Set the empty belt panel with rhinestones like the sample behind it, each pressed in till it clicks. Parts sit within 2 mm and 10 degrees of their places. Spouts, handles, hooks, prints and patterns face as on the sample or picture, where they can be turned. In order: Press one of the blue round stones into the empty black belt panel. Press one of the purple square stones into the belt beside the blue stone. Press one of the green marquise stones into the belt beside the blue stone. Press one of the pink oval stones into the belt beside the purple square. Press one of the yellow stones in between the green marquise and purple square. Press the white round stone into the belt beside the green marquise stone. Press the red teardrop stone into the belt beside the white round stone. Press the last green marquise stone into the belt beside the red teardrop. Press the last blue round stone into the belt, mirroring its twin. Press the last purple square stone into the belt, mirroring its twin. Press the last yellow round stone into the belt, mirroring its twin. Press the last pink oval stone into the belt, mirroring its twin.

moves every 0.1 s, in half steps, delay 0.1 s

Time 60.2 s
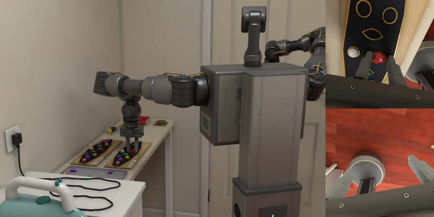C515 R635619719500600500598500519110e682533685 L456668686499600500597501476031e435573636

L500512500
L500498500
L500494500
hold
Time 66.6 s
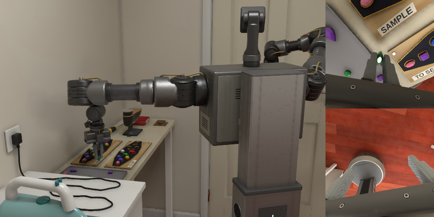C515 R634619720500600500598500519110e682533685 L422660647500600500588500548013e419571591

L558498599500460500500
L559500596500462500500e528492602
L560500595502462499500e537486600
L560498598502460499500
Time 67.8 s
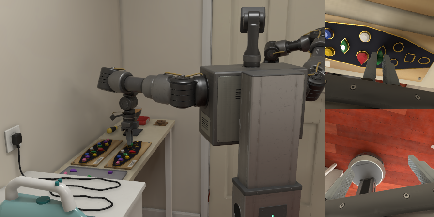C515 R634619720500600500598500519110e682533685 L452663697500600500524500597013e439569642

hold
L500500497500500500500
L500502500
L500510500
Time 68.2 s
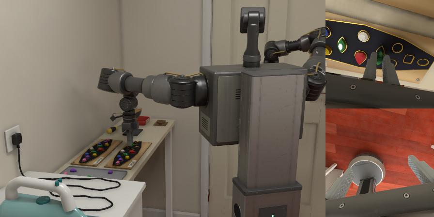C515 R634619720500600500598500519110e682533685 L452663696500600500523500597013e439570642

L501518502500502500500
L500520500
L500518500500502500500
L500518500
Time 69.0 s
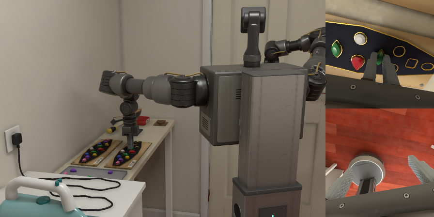C515 R635619719500600500598500519110e682533685 L453668697500600501525499597013e440573643

L499526498
L499512498
L499498498
L499494498
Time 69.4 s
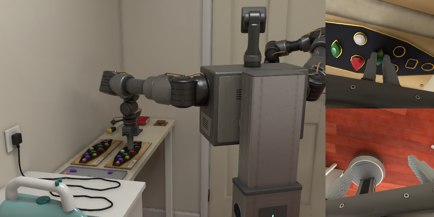C515 R635620719500600500598500519110e682533685 L452668697500600500525500597013e440573643

hold
hold
hold
L499494498500500500515
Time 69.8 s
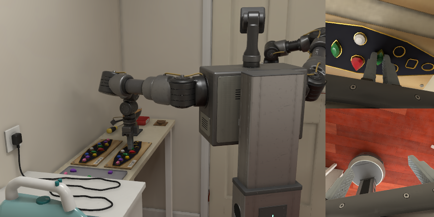C515 R634619720500600500598500519110e682533685 L452668697500600500525500597013e440573643

hold
hold
hold
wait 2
L502496499
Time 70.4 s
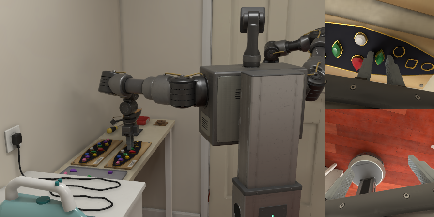C515 R634619720500600500598500519110e682533685 L452667697500600500525500597028e440573643

L501486502
L500474500
L497468492
L494468482498498501500
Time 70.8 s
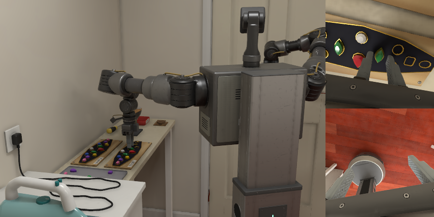C515 R634620720500600500598500519110e682533685 L452665697500600500525500597028e439571642

L487478467500496500500
L478492451500494500500
L469500433500494500500
L462500418500494500500e458492426
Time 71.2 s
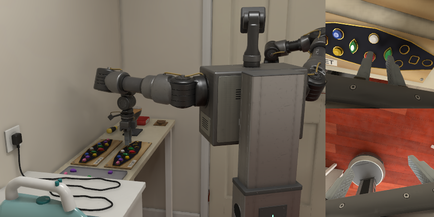C515 R635620720500600500598500519110e682533685 L450660690500600500522500598028e434568636

L459500408499494498500
L459500403499494498500
L457502402500494500500
L455500401500494500500
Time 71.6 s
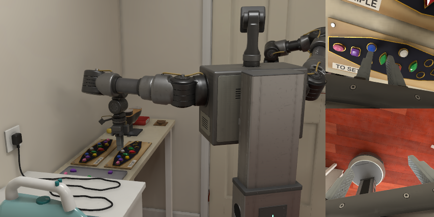C515 R634619720500600500598500519110e682533685 L441660672500600500518500598028e425568618

L456500400
L457500402498496501500
L457500402498494501500
L456498403500494500500
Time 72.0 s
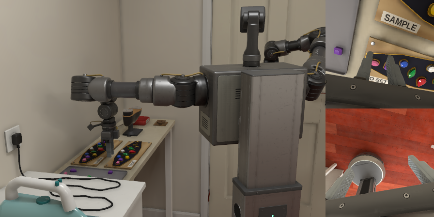C515 R634619720500600500598500519110e682533685 L432660650500600500514500599028e419570595

L457500404500494500500
L457500402500494500500
L456500400499494498500
L457500402499494498500
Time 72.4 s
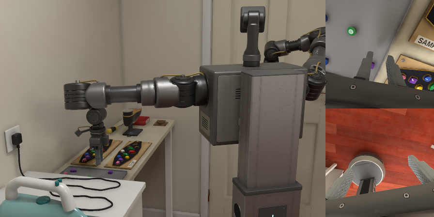C515 R634619720500600500598500519110e682533685 L422660629500600501510500600028e419572572

L461502409498494501500
L462502418498494501500e520494427
L468508432500494500500e516484445
L476516445500496500500e511482461
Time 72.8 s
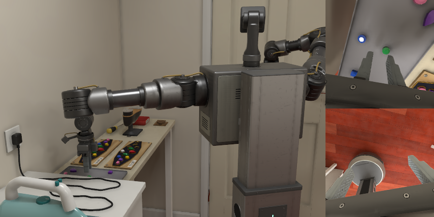C515 R634619720500600500598500519110e682533685 L413660608500600500504500600028e424572551

L484520467500496500500e505488481
L490522480498496501500e502492496
L496526491
L499528498
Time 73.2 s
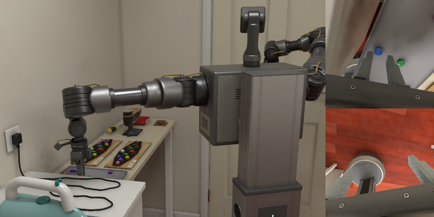C515 R634619720500600500598500519110e682533685 L409665601500600500502500600028e425570549

L501524502
L502518499
L502510499
L500504500
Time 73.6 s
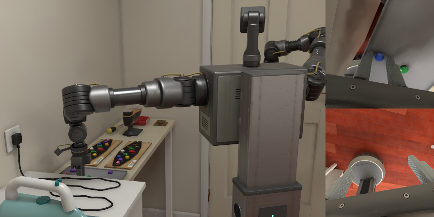C515 R634619720500600500598500519110e682533685 L410669601500600500502500600028e424571550

hold
hold
L500498500500500500472
hold
hold
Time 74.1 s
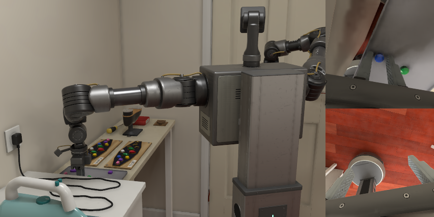C515 R634619720500600500598500519110e682533685 L409670601500600500502500600022e424571550

hold
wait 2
L502498499
L500486500
L500474500
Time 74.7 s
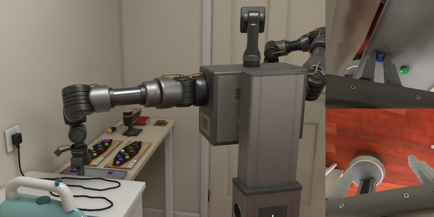C515 R634619720500600500598500519110e682533685 L410670601500600500502500600017e424571550

L503464508500496500500
L508462517500492500500
L514468535500486500500
L521478554500482500500
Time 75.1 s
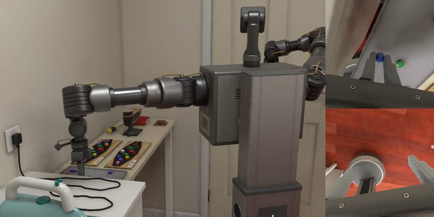C515 R634619720500600500598500519110e682533685 L410662603500600500497500600017e424570550

L528488577500480500500
L535496592500480500500
L538500602500480500500
L540502605500480500500
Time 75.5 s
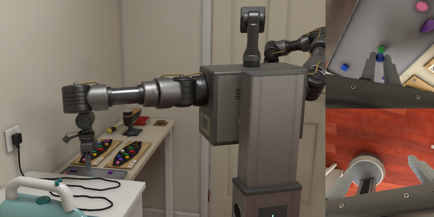C515 R634619720500600500598500519110e682533685 L416660617500600500485500599017e421571561

L543500608502480499500
L542500607502480499500
L540498608500480500500
L540500605500480500500e507502611
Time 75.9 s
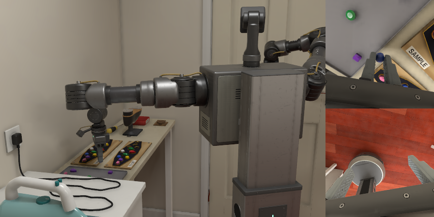C515 R634619720500600500598500519110e682533685 L425660641500600500470500595017e418574583

L543500608500480500500e514488617
L543498608500480500500e523476616
L542498607500480500500e531472612
L540500608501480502500e542468614
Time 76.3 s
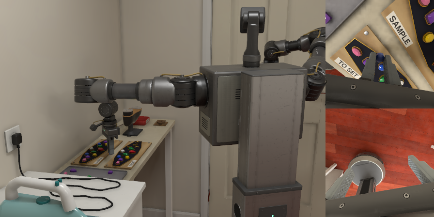C515 R634619720500600500598500519110e682533685 L433660663500600499456501590017e422572608

L539498606501480502500e546480606
L542498607502480499500e552490601
L540502598500480500500e553502593
L536500593501480502500
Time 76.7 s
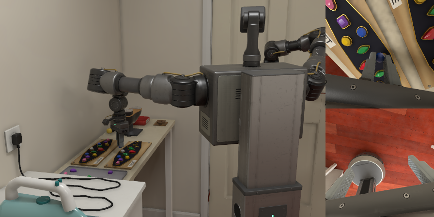C515 R634619720500600500598500519110e682533685 L443660689500600500441501581017e435568637

L528502577501480502500
L522506559502482499500
L515514536502484499500
L509516521500488500500
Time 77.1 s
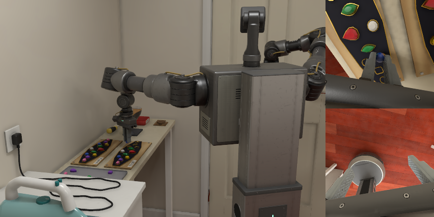C515 R635620720500600500598500519110e682533685 L449661703500600500431500573017e443570647

L502512509
hold
L500500500
hold
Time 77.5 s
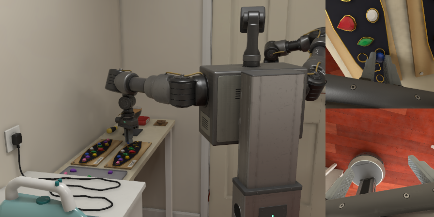C515 R634619720500600500598500519110e682533685 L450663706500600500428500569017e446572650

L500500500
L500510500
L501518502
L501520502
L500518500
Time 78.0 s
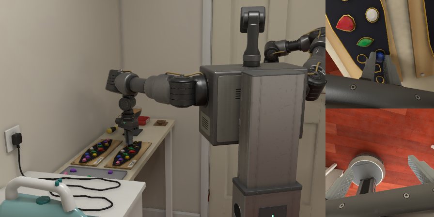C515 R634619720500600500598500519110e682533685 L450665707500600500428500569017e446573650

L500516500
L500518500
L500522500
L499532498500502500500
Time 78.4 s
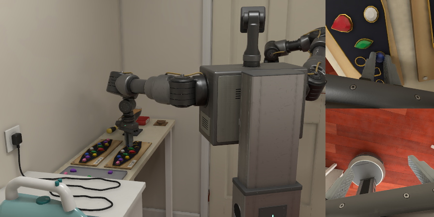C515 R635619719500600500598500519110e682533685 L450668707500600500428500569017e447575651

L500532500
L499530498
L500514497
L500498497
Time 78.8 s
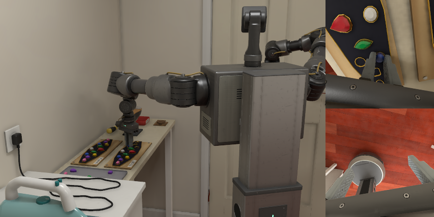C515 R635619719500600500598500519110e682533685 L450668707499600501428499569017e447575651

L502496499
L502494499
hold
hold
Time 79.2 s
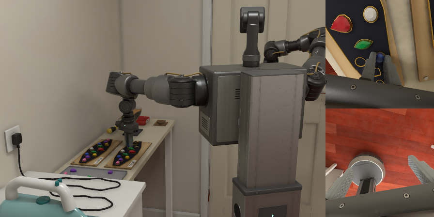C515 R634619720500600500598500519110e682533685 L450668707500600500428500570017e447575651

L502494499500500500513
hold
hold
hold
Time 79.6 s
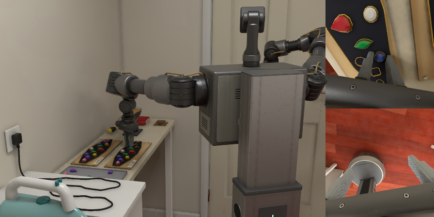C515 R634619720500600500598500519110e682533685 L450668707500600500428500570030e446575650

L498500501
L498488501
L499474498
L500464493500496500500
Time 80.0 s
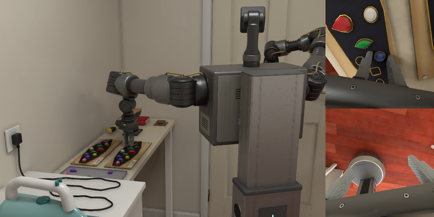C515 R634619720500600500598500519110e682533685 L450666707500600500428500570030e446574650

L499466483500492500500e485470484
L494478466500488500500e474466472
L491494449500486500500
L485500428499484498500
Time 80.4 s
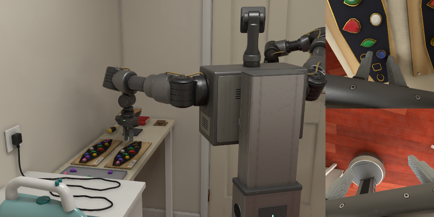C515 R635619720500600500598500519110e682532685 L449660702500600500424500565030e441568644

L483502412499484498500
L483500402500484500500
L482500398500484500500
L481500396500484500500
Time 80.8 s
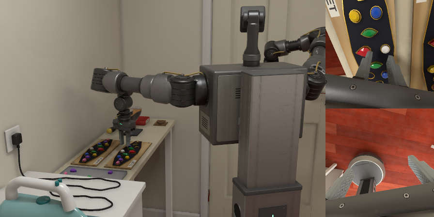C515 R634619720500600500598500519110e682533685 L446660686500600500417500556030e432568631

L481500396499484498500
L482500398499486498500e468498406
L482500398500486500500
L483500399500484500500
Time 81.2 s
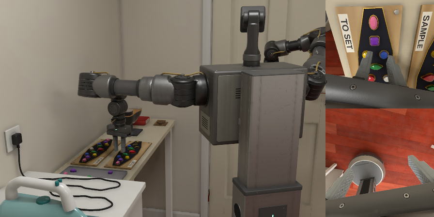C515 R634619720500600500598500519110e682533685 L442660663500600500411500546030e422569610

L483500399499484498500
L484500404499484498500
L485500411498484501500
L487508427498484501500
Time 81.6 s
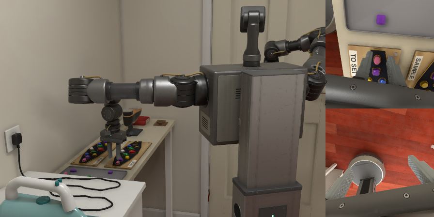C515 R634619720500600500598500519110e682533685 L438660642500600501407500536030e419571588

L489516443499486498500
L494522462499488498500
L496522478500490500500
L498524491
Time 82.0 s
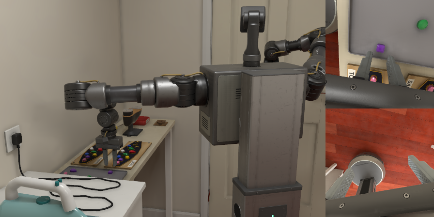C515 R634619720500600500598500519110e682533685 L436663629500600500403500525030e419572576

L499528498
L500524500
L500520500
L500510500
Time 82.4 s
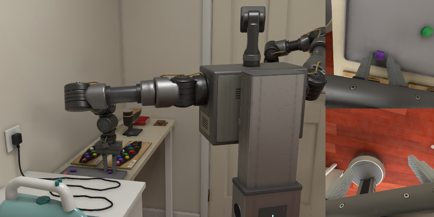C515 R634619720500600500598500519110e682533685 L436668628500600500403500523030e419573576

hold
hold
hold
L500500500500500500470
hold
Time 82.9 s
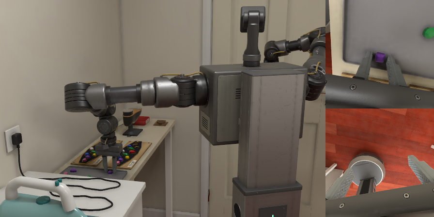C515 R634619720500600500598500519110e682533685 L436670628500600500403500523030e419573576

hold
hold
hold
hold
L501492502
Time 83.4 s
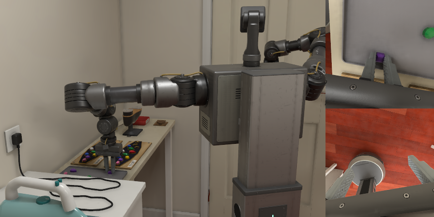C515 R634619720500600500598500519110e682533685 L436670628500600500403500523017e419573576

L501480502
L502468503
L503460510
L505462526
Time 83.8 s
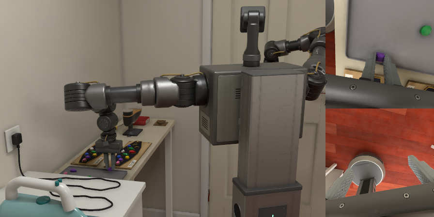C515 R634619720500600500598500519110e682533685 L436665628500600500403500523017e419573575

L512474546
L517486568
L521494587
Re500502500 L525498602e508488610
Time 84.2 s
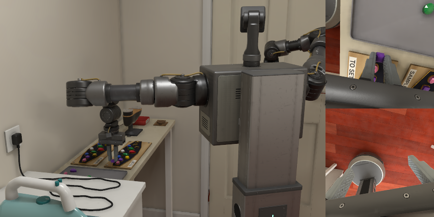C515 R634619720500600500598500519110e682533685 L439660640500600500403500523017e418572584

L527500608e518484615
L527498611e522488611
L528500609
L530500611
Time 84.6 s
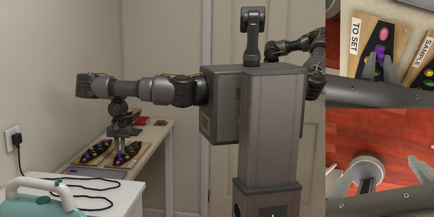C515 R634619720500600500598500519110e682533685 L444660663500600500403500523017e422569608

L528500612e545484604
L527500611e553484603
L525496612501498502500e561494599
L526500606e562502591
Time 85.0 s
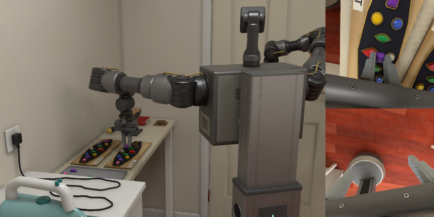C515 R634619720500600500598500519110e682533685 L451660690500600500403500523017e435567637

L525500599e567502584
L521500587
L518502572
L513510550
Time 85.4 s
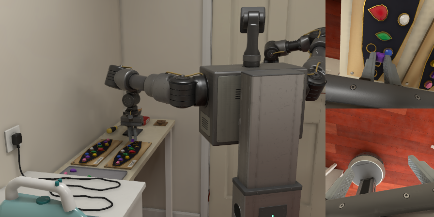C515 R634619720500600500598500519110e682533685 L455660707500600500403500523017e446568650

L508516530
L502514516
L499506506
hold
